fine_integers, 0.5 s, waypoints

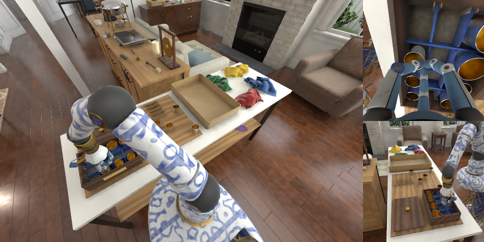R 443 271 72, -8 4 -100, 91 -41 -9, 0, tips 0 -9 146, 5 5 145, -5 4 145. Base. Camera 4 109 756, 53 -35 -77, -55 -83 0
44337,27144,7228,-25748,-16677,732,0,0,-863,14612,529,464,14536,-533,438,14521,0,0,0

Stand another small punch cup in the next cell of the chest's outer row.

44350,27178,7063,-25742,-16680,705,0,0,-363,14412,-71,64,14236,67,37,14221,0,13,1
